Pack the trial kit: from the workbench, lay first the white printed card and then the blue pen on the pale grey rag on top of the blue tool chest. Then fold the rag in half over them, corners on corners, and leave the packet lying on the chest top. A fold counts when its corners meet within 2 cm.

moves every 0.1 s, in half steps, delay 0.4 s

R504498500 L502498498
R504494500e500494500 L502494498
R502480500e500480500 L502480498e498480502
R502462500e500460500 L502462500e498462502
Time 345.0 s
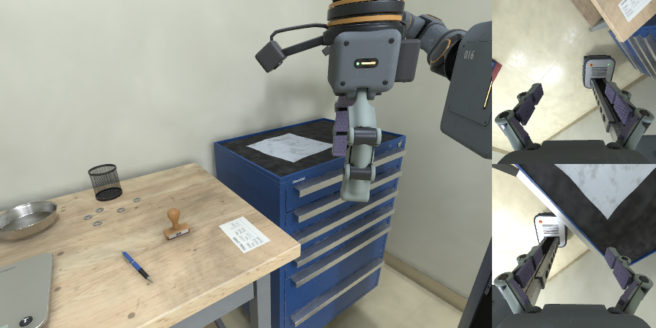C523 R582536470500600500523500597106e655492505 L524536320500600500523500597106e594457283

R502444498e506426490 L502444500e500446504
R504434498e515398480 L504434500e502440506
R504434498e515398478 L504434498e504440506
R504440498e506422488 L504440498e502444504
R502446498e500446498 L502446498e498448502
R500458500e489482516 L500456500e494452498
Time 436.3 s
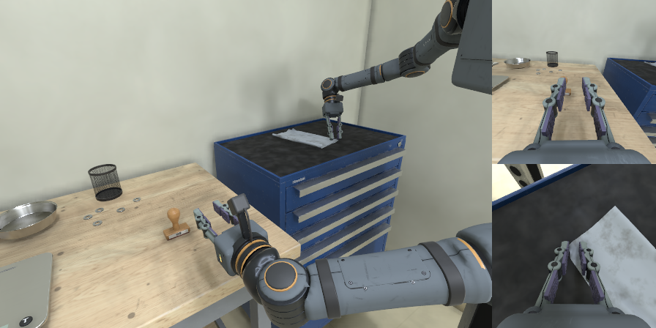C523 R589586520497580440400497500019e648516502 L477575363447500585584491553030e584551310

hold
hold
hold
R502496496
hold
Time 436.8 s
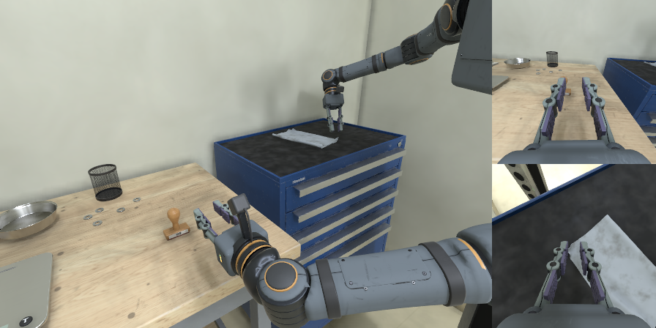C523 R589578520497580440400497500022e651506506 L477575362447500585584491553030e585551310

hold
hold
hold
R476496499508508498500
R448494502518516493503
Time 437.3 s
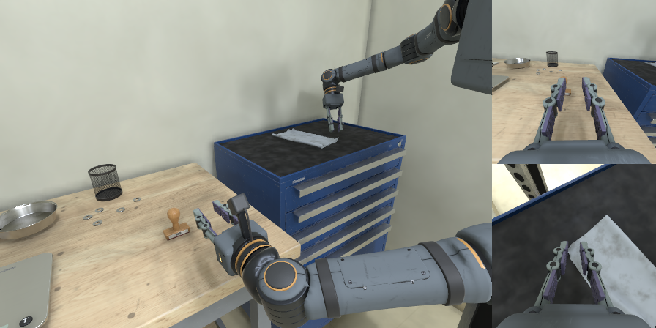C523 R589578520497580440400497501022e651505506 L477575363447500585584491553030e585551310

R408490505530530487500
R384490508541540481505
R374490508547552480500
R378490506549558480500
R394492502547564482500
R412494499545566483503
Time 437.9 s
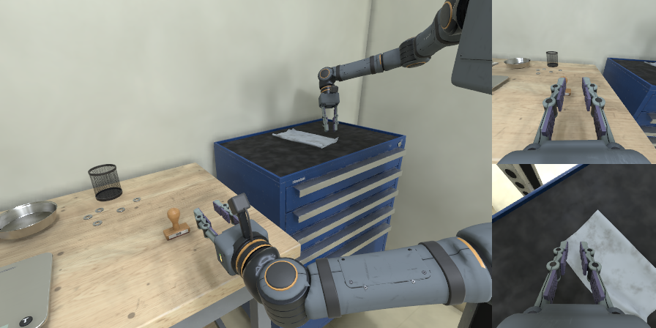C523 R580577521496586450401502511027e646513504 L477575363447500585584491553030e585551310

R430502496543566485500
R446512492540560487500
R466528493530544491500
R482538493518526495500
R494532496508512496500
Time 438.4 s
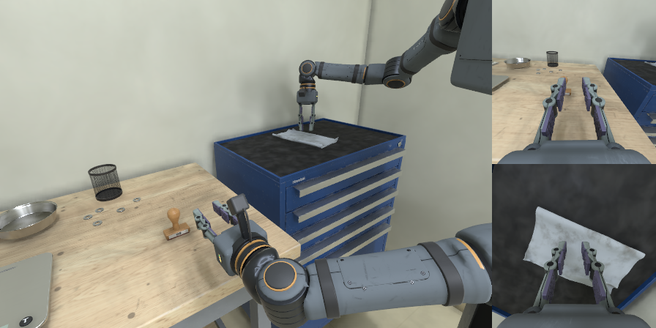C523 R556576523496598483416506554030e630528496 L476575363447500585584491553030e585551310

hold
R502502500
hold
hold
hold
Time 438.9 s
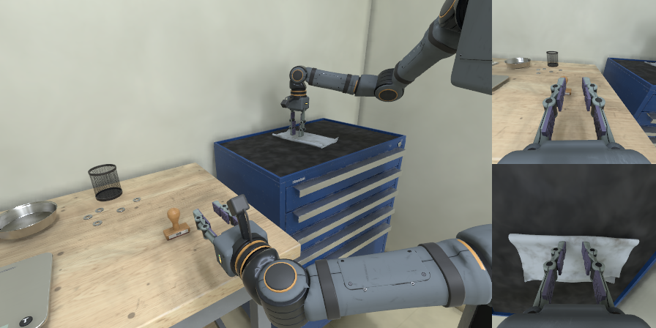C523 R549582522500600500433500574030e624534490 L476575362447500585584491553030e585551310

hold
R502500500
hold
hold
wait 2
R502502498
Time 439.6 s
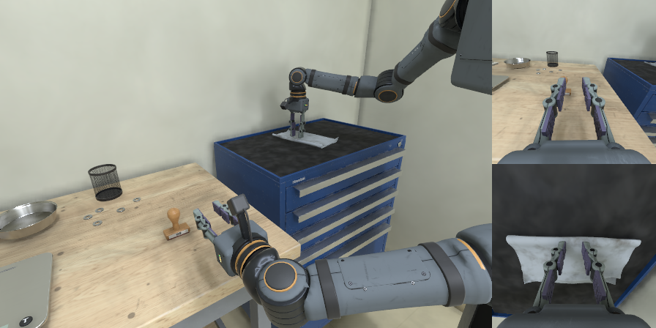C523 R549582522500600501433500574030e623535489 L476575362447500585584491553030e585551310

R502506498
R502510498
R502512498
R502512498
R502512498
R502498498
hold
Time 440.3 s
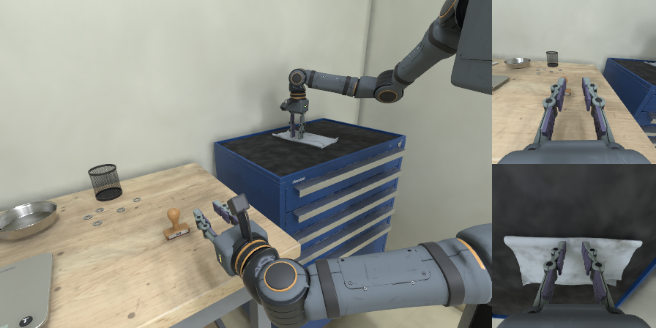C523 R549584522500600500433500574030e623535489 L477575363447500585584491553030e585551310

hold
hold
hold
hold
R498498496500500502500
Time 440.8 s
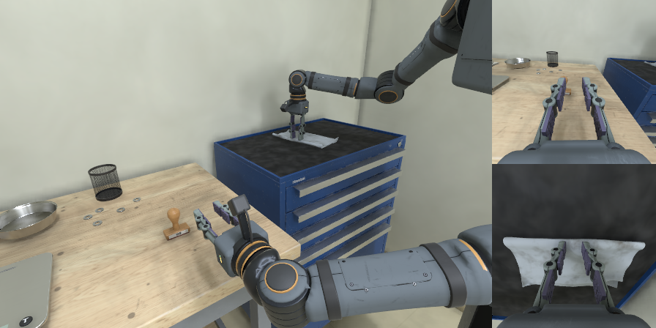C523 R549585522500600501433500574030e623535488 L477575362447500585584491553030e585551310

R494500492
R490500488500498502500
R488500488
R488500486500496500500
R488500486
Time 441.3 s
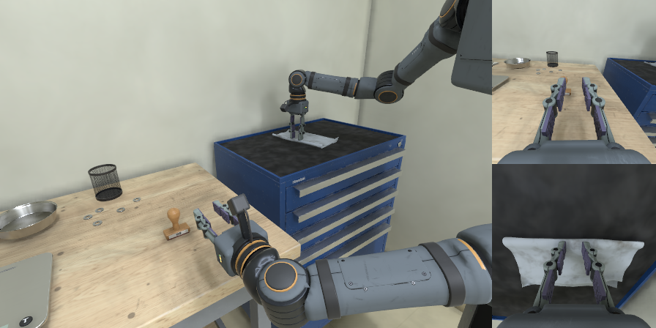C523 R549585522500600500433500574030e623535488 L477575362447500585584491553030e585551310

R488500486
R488500488500498500500
hold
hold
hold
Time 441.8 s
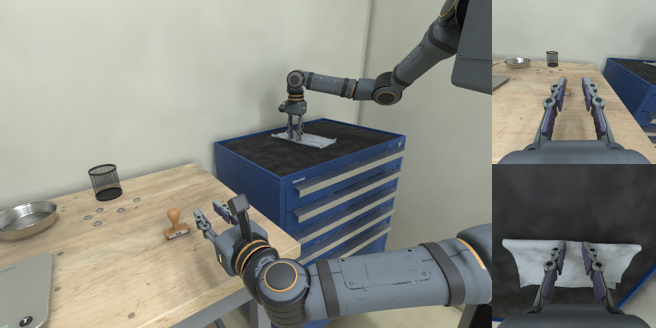C523 R546585520500600500432500573030e620537486 L477575362447500585584491553030e585551310

hold
R500488502500500502497
R498478506500502500490
R491478520500506500500
R485486534500510500483
R483498541500510500500
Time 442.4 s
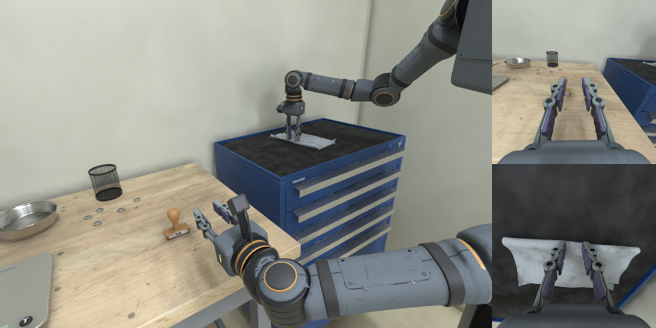C523 R545585519500600500431500572030e619537485 L477575362447500585584491553030e585551310

R483500537500510500500
R489500526
R496498510
hold
hold
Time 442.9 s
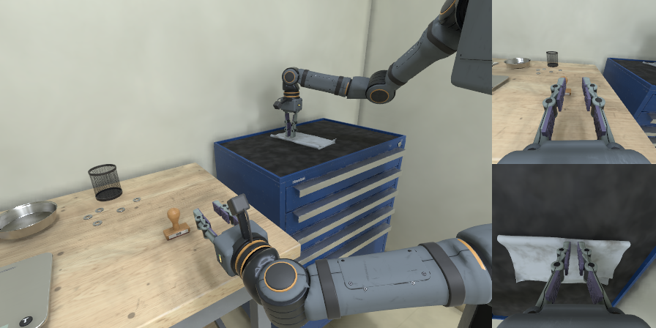C523 R542582525500600500435500576013e613533486 L476575362447500585584491553030e585551310

hold
hold
R500504500
R500508500
R502512498
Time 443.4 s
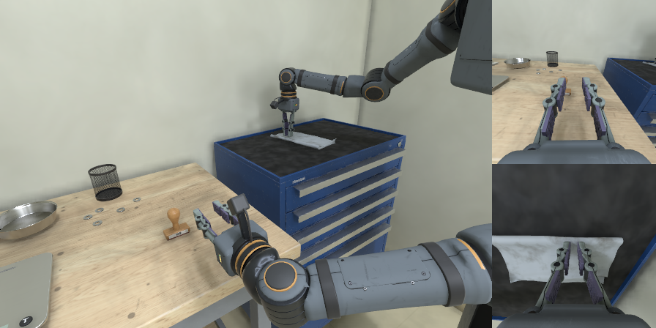C523 R541582527500600500436500577013e611533486 L477575362447500585584491553030e585551310

R502510498502502502500
R504512498
R502510498
R502498498
hold
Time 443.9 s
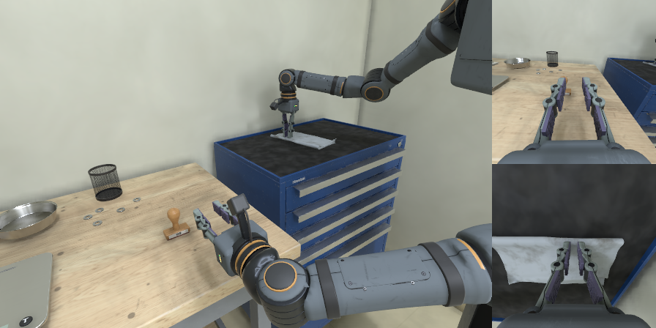C523 R540584527500600500436500577013e611533486 L476575362447500585584491553030e585551310

hold
hold
hold
hold
hold
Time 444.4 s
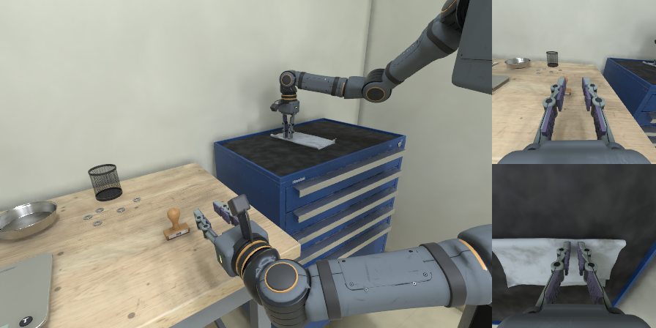C523 R540585527499600500437499578013e611533486 L477575362447500585584491553030e585551310

R500498496500498500500
R496498494
R492498490
R492498490500498500500
R492498490
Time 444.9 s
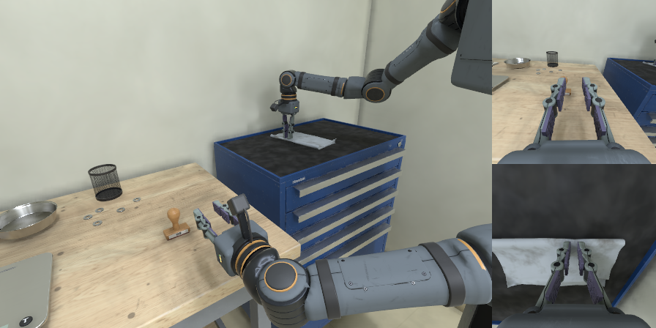C523 R541585527499600500437499578013e611533486 L477575362447500585584491553030e585551310

R492498490500496500500
R492498490
R492498490
hold
hold
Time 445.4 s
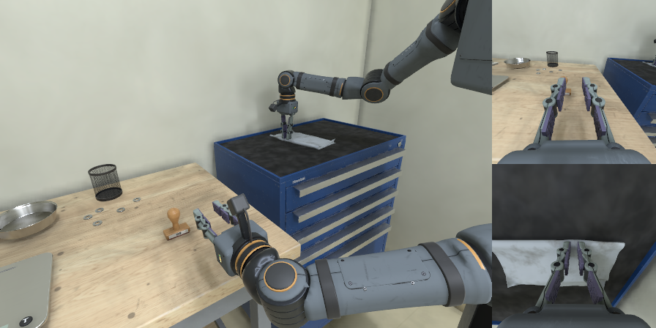C523 R539585525500600500436500577013e609533485 L476575362447500585584491553030e585551310

hold
hold
R504478504500504500500
R506462512500512502503
R509460534500532504500
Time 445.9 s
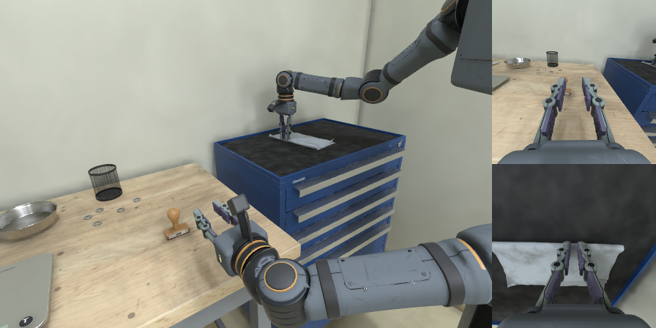C523 R537585524500600500435500576013e608534484 L477575362447500585584491553030e585551310

R516476555500552508504
R522490571498568508500
R523496579498576510500
R523496583498578510500
R523496581500578510505
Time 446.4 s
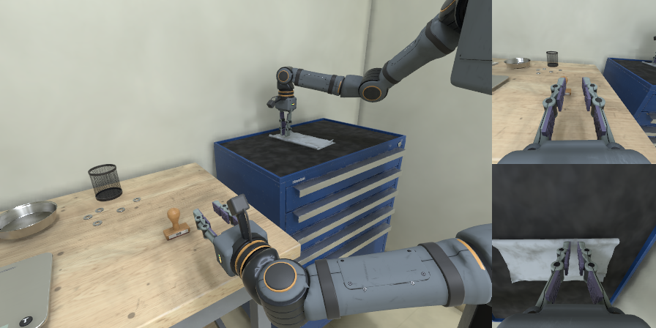C523 R537580526499600500440499580015e609532486 L476575362447500585584491553030e585551310

R521496577500576510500
R522494573500572508500
R518496561500560508500
R514496547500544506500
R509498524502526504500
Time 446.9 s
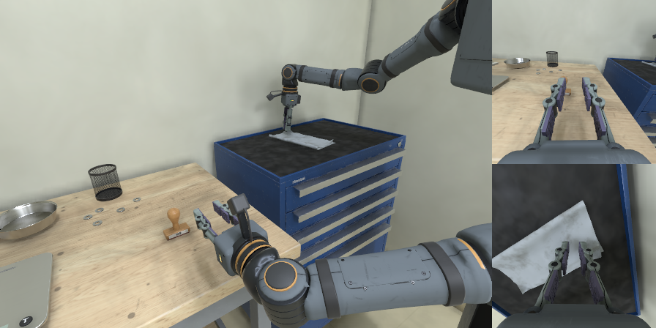C523 R542580543493600501491499600021e610525492 L477575363447500585584491553030e585551310

hold
hold
R502496496
hold
R502496496500498500500
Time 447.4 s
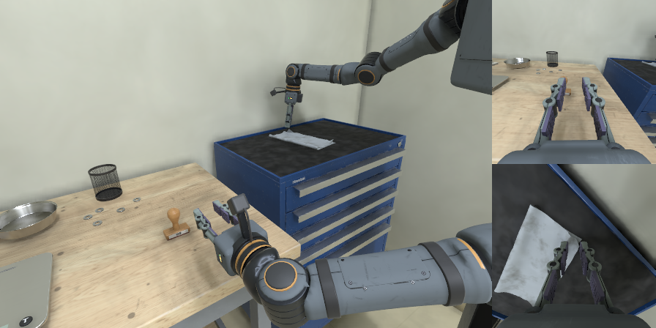C523 R545579556488599504533500594022e609520495 L477575363447500585584491553030e585551310

R500498486500492502500
R497500476502484506503
R495510468502478508500
R497518470502476508500
R499528478500484506500
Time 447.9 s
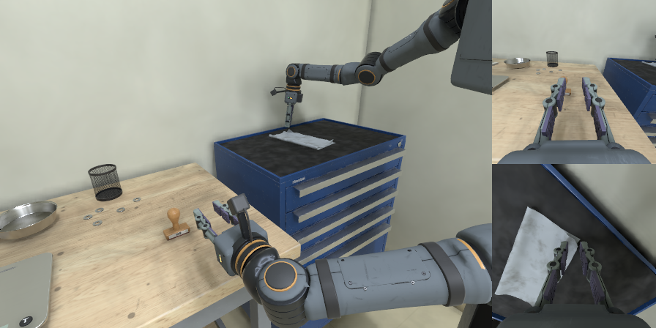C523 R545579556488599504533500594022e609520495 L477575363447500585584491553030e585551310

R500530490
R502522504500498502500
R505510516
R507502524
R509500524
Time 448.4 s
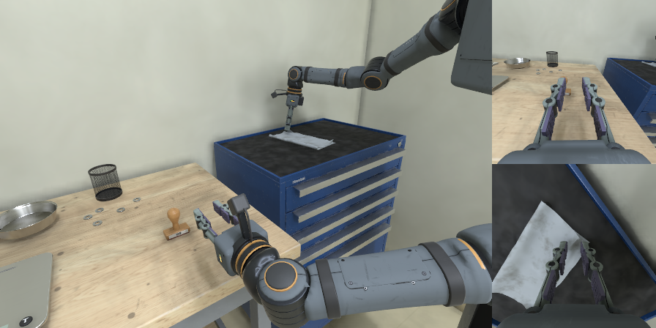C523 R544583551483599504520500598025e614525494 L477575362447500585584491553030e585551310

hold
R504496506
hold
hold
hold
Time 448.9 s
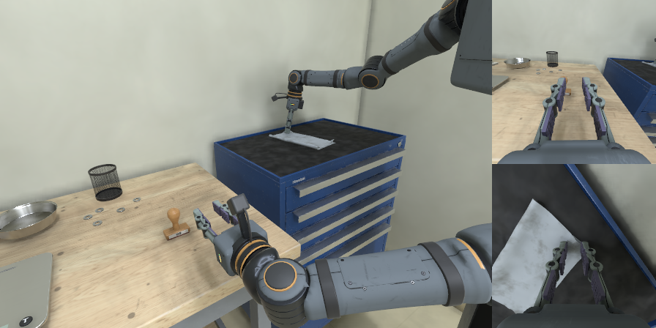C523 R545586555483598503519500598025e610522494 L477575363447500585584491553030e585551310

hold
hold
hold
R502496494
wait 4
R504496498
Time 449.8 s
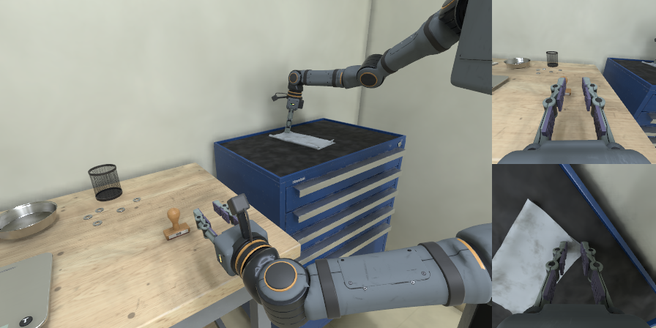C523 R545586556483598503519500598025e610522494 L477575363447500585584491553030e585551310

R506498502498500500500
R508498506496500502500
R510498508494500502500
R508500504
R506504500
R504508498
R504510496
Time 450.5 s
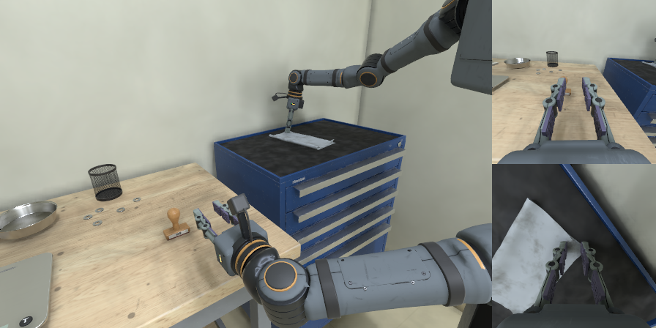C523 R545586557482598502519502598025e609520495 L477575363447500585584491553030e585551310

R502496496
hold
R502496498
hold
hold
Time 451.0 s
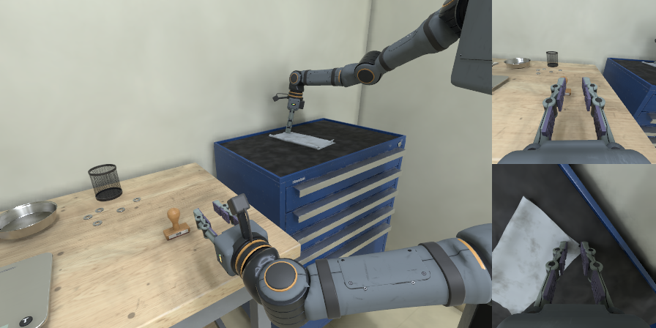C523 R546587557482598501519503598025e608519495 L477575362447500585584491553030e585551310

hold
R504500496
R504502496500500500490
R502502496500500500490
R502500494500500500490
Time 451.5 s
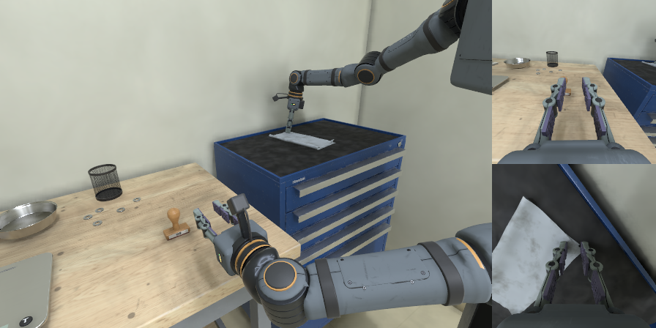C523 R546587557482598500519503598025e608519495 L477575363447500585584491553030e585551310

hold
hold
R502492496
R502480496
R502456496
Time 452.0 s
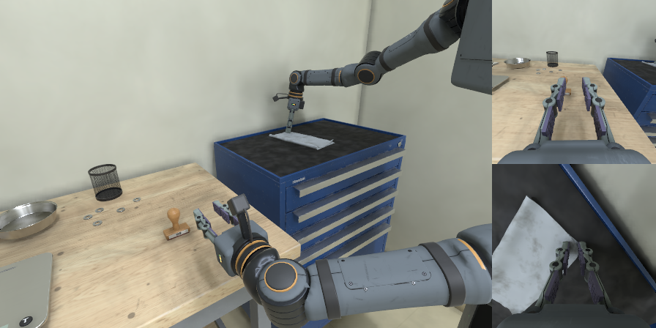C523 R546587557482598500519503598015e608519495 L477575362447500585584491553030e585551310

R504440498
R504448496500500502503
R504472496
hold
hold
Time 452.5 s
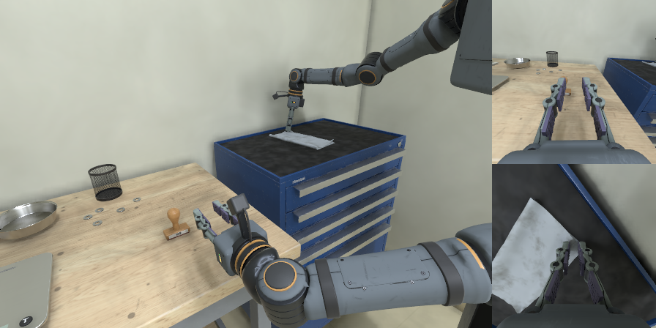C523 R546581557482598501519503598014e611520496 L476575363447500585584491553030e585551310

hold
hold
hold
R520488493502492494500
R536482489504482488505
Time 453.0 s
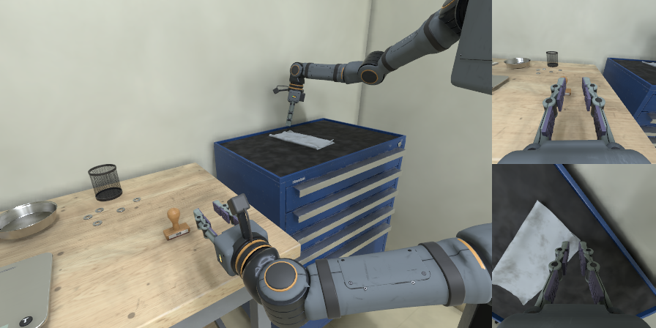C523 R546578557482598500519503598018e612519496 L476575363447500585584491553030e585551310

R563470484509468480500
R581464479511458474508
R595456477513450468500
R601456475513448466503
R599456475513450466500
R591460477511454468500
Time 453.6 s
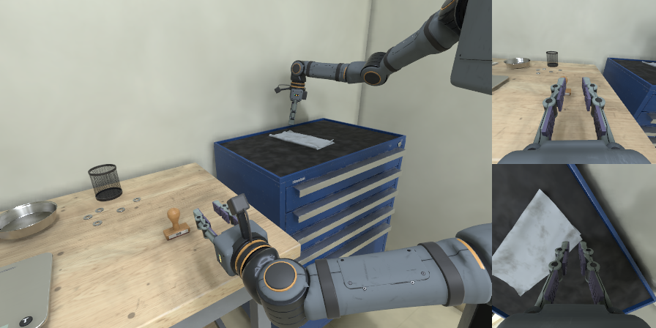C523 R552575556489599502508499600022e620521498 L476575363447500585584491553030e585551310

R575466480509462474500
R557474486505470480500
R534484491502482488500
hold
hold
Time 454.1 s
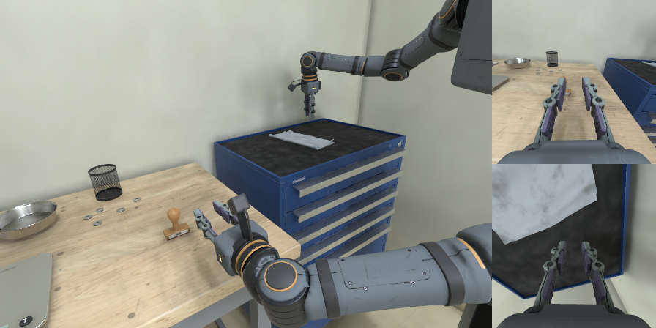C523 R572567551510599512470491595029e638515504 L477575363447500585585491553030e585551310

hold
hold
R504496496
hold
hold
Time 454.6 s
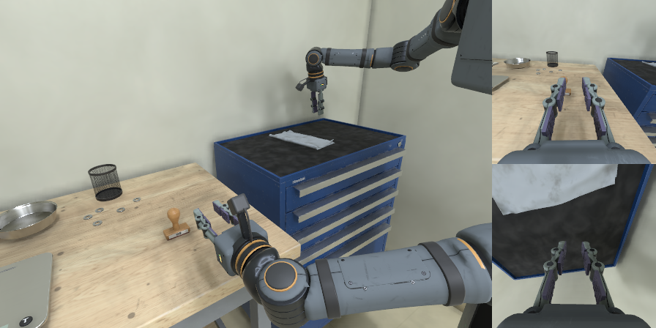C523 R577564550515598515460492591029e642511505 L476575363447500585584491553030e585551310

hold
hold
hold
hold
hold
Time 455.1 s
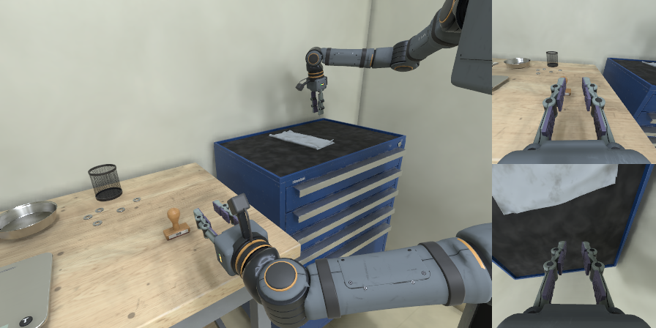C523 R577564550515598515460492591029e642511505 L477575363447500585584491553030e585551310

hold
hold
hold
hold
hold
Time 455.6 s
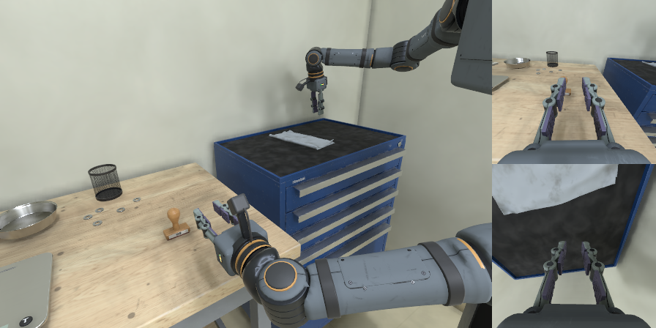C523 R577564550515598515460492591029e642511505 L477575363447500585584491553030e585551310

done
